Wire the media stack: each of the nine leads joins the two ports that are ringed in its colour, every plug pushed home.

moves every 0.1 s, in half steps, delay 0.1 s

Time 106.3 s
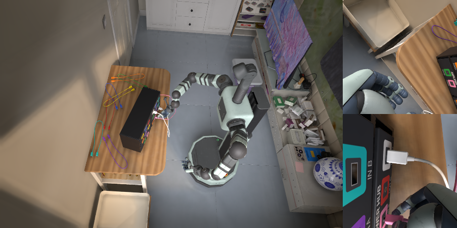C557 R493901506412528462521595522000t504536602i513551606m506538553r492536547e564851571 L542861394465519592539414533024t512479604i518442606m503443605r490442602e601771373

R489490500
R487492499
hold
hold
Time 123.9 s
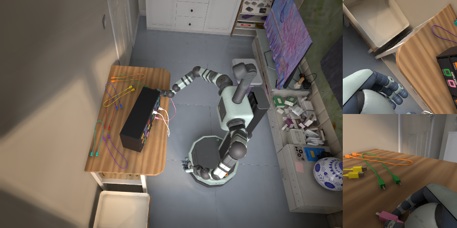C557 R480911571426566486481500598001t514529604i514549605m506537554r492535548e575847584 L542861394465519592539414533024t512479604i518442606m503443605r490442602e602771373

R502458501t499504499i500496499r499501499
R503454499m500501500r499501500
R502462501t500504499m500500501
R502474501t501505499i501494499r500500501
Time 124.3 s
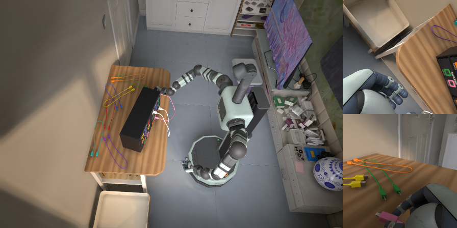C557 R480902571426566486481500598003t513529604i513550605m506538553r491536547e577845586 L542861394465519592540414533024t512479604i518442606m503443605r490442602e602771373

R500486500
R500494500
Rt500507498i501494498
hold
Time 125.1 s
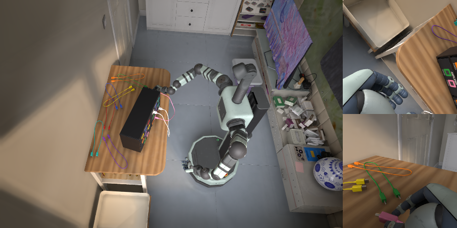C557 R482899570423562484481503598002t513529604i513549605m506538554r491536548e579843589 L542861394465519592539414533024t512479604i518442606m503443605r490442602e602771373

R554486483474494526500
R569484478466490530500
R580482474461488532500t501507498i501493498
R582478468459484527500t501509497i501491497
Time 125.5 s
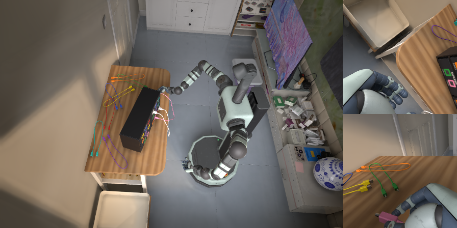C557 R493896566415543469474518595002t513529604i513549605m506538554r491536548e586839594 L542861394465519592540414533024t512479604i518442606m503443605r490442602e602771373

R581478464458480520500t502510497i502490496r500500499
R576482457458474507500t502512497i502488496m500500499
R571486453462470493500t502513496i502487495
R561488449466468482500t501515495i502486495
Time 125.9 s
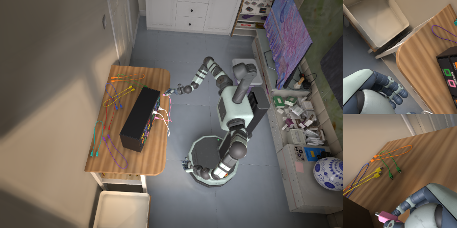C557 R510892556419521445457542580002t514529604i514549605m506538553r491536547e597834600 L542861394465519592539414533024t512479604i518442606m503443605r490442602e602771373

R552490446470468473500r500501500
R545494443474470464500
R541496441477472456500
R535498439480476453500
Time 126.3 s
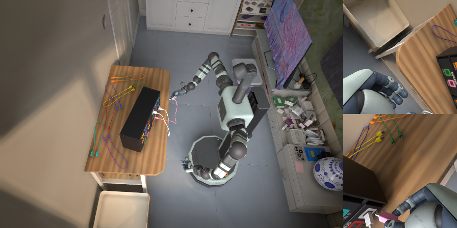C557 R522890543439523424454568557001t514530604i513549605m506538553r491536547e605824603 L542861394465519591539414533024t512479604i518442606m503443605r490442602e601771373

R533500435483480450500
R527500429483486450500
R523502423485492451500
R517504414484500455500e428538475
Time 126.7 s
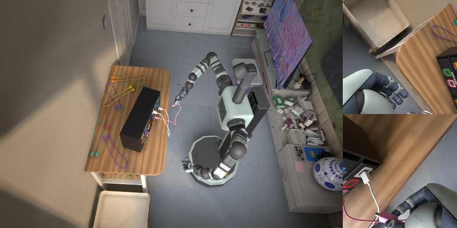C557 R529891528459530414476588541001t514530604i513549605m506538553r491537547e601824602 L542861394465519591539414533024t512479604i518442606m503443605r490442602e601771373

R513504408480510459500t502512496i502487495
R509506402479520468500t502511496i502489495
R500502399479526478500t501506498i501493497
R491502399480532490500i501494498m500500501
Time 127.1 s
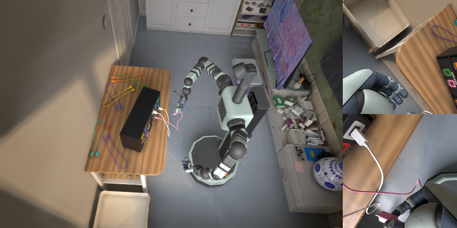C557 R530892505457526413507596526002t515529604i513549605m506538553r491537547e582834593 L542861394465519591539414533024t512479604i518442606m503443605r490442602e601771373

R485504399483538500500r500499501e438560440
R475504401489540506500e434564424
R467506405497538507500i501492498e428560406
R459510410504534506500i501493498
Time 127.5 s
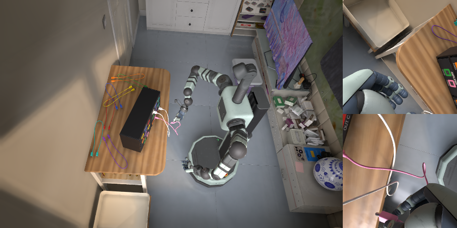C557 R525892486437518425511598515002t514529604i513550605m506538553r491536548e572844583 L542861394465519591539414533024t512479604i518442606m503443605r490442602e602771373

R450510415511530504500t500507498i501491497
R439512421516526502500i501492497
R433514432520522499500t501508498i502491497r500500499
R429518447520520499500t501510497i502490496
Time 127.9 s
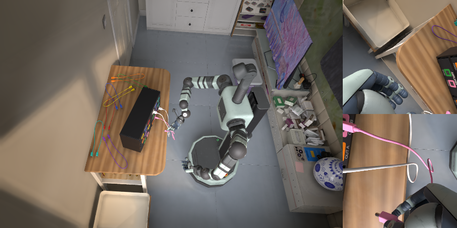C557 R512896468422523442512597521002t514529604i513549605m506538553r491536548e555851556 L542861394465519591539414533024t512479604i518442606m503443605r490442602e601770373

R427520462519520501500t501512496i502488496m500500499r500501499
R427520479515518506500t502513496i502487495
R432520492511516511500t502514495i502486494
R444518501506514511500
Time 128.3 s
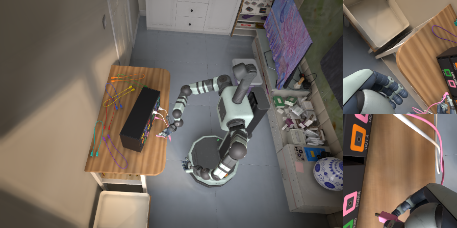C557 R496900461414527457513594531001t515529604i514549605m506538553r491536547e549849534 L542861394465519592539414533024t512479604i518442606m503443605r490442602e601770373

R459514505504510510500t501514495
R474508507501506509500t501512496i502488496
R485504505500504506500t500507498i501493498
R494500504t500506498i501494498
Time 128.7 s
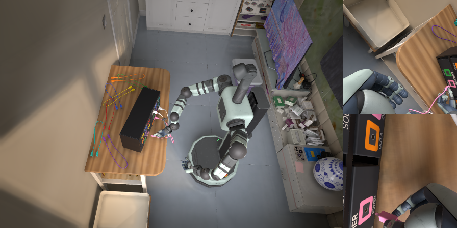C557 R487903461409522464509594533001t515529604i513549605m506538553r491536547e549848528 L542861394465519592539414533024t512479604i518442606m503443605r490442602e602770373

Rt498507498i501494498m500500501r500499501
hold
Rt499507498
hold
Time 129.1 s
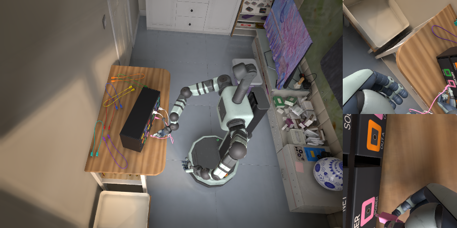C557 R486903462409521464509594533002t513529604i513549605m506538553r491536548e549848528 L542861394465519592539414533024t512479604i518442606m503443605r490442602e602770373

hold
hold
hold
hold
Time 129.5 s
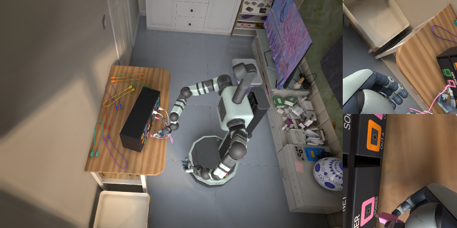C557 R486903462409521464509594533002t513529604i513549605m506538553r491536548e549848528 L542861394465519592539414533024t512479604i518442606m503443605r490442602e602770373

hold
hold
hold
hold
R501498503500502500500
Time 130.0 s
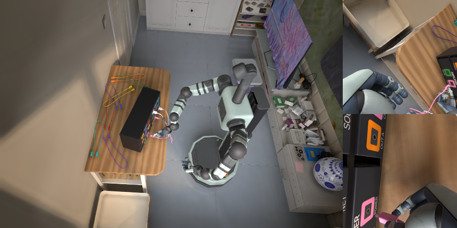C557 R486903462409521464509594533002t513529604i513549605m506538553r491536548e549848528 L542861394465519592539414533024t512479604i518442606m503443605r490442602e602770373

R498498506
R493498506499504497500
R491496507498506495500
R493496506
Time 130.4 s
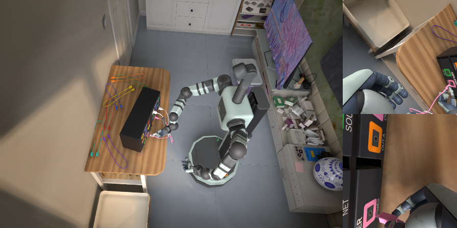C557 R485903463409523467512594532002t513529604i513549605m506538553r491536548e549848527 L542861394465519592539414533024t512479604i518442606m503443605r490442602e602770373

R496496505
R498498506500502500500
hold
hold
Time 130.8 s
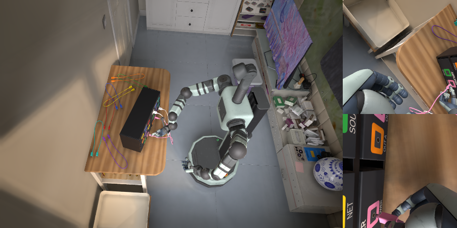C557 R484903463408523468513594532002t513529604i513549605m506538553r491536548e549847527 L542861394465519592539414533024t512479604i518442606m503443605r490442602e602770373

hold
R500496500
R499496502498500499500
R497498503
R496498505
R497498503
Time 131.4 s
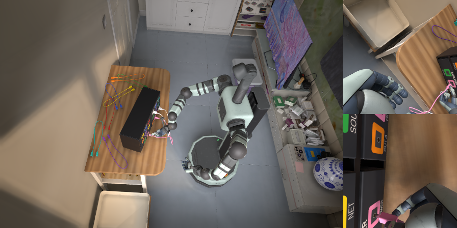C557 R483903463408524468513594531002t513529604i513549605m506538553r491536548e549847527 L542861394465519592539414533024t512479604i518442606m503443605r490442602e602770373

R494498504
R491496505
R491496507t501508498i501492498m500500501
R493496508t501509497i501491497
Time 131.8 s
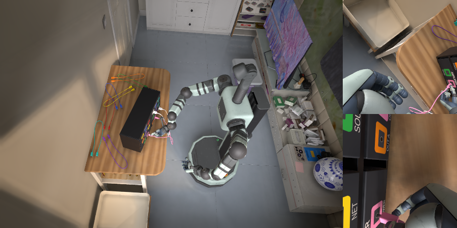C557 R482903463409524467513594531002t512529604i513550605m506538553r491536548e549847527 L543861394465519592540414533024t512479604i518442606m503443605r490442602e602770373

Rt502510497i502489497m500500499
Rt502512496i502488495r500501499
Rt503513496i503486495
Rt503517493i503482492
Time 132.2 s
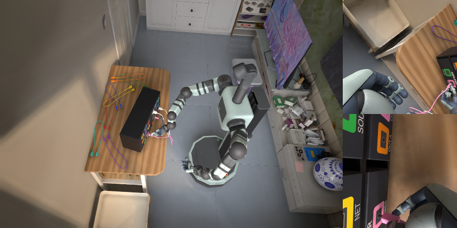C557 R482902464409524467513594531001t511530604i513550605m506538553r491536548e548847527 L543861394465519592539414533024t512479604i518442606m503443605r490442602e601770373

R493496508t505526488i505474487
R490496509t505528486i505472485
R487496510i506472485
R485494509
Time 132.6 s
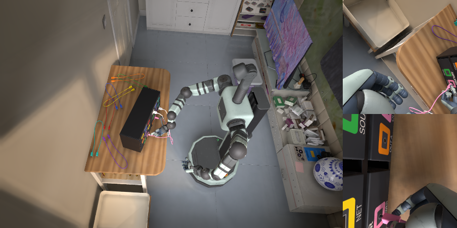C557 R481902464409524467513594531000t510532604i513549605m506538553r491536547e548846527 L543861394465519592540414533024t512479604i518442606m503443605r490442602e601770373

Ri506471484
R489494506
hold
hold
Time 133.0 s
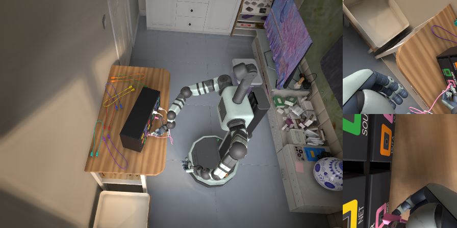C557 R481902465409524467514594531000t509532603i513549605m506538553r491536547e548846527 L543861394465519592540414533024t512479604i518442606m503443605r490442602e601770373

R485494505t508532482i507467480
R481494503t509533480i508465478
hold
R486494503
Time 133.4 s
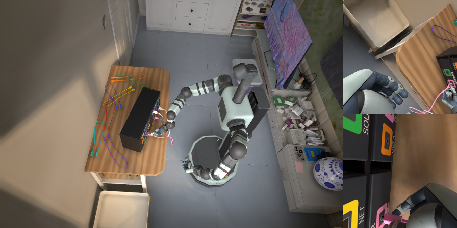C557 R480903465409525467514594532000t507533603i513550605m506538553r491536547e548846527 L543861394465519592540414533024t512479604i518442606m503443605r490442602e601770373

R487490506
R489488506
R489486506
hold
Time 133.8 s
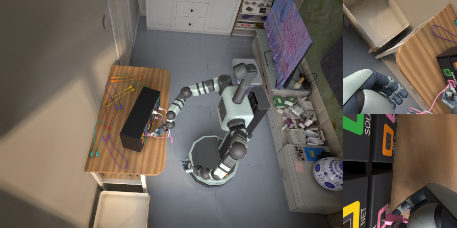C557 R480903465409525467514594532000t505535602i513550605m506538553r491536547e548846527 L543861394465519592539414533024t512479604i518442606m503443605r490442602e601770373

R490488504
hold
R488490502
R488492502
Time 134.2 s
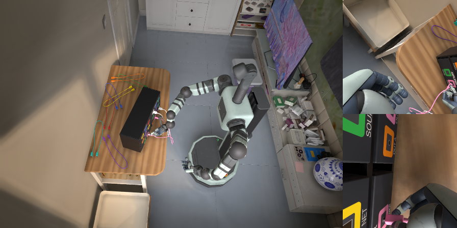C557 R480902465409525467514594532000t505535602i513550605m506538553r491536547e548846528 L543861394465519592539414533024t512479604i518442606m503443605r490442602e601770373

R489492500
hold
hold
R487490499
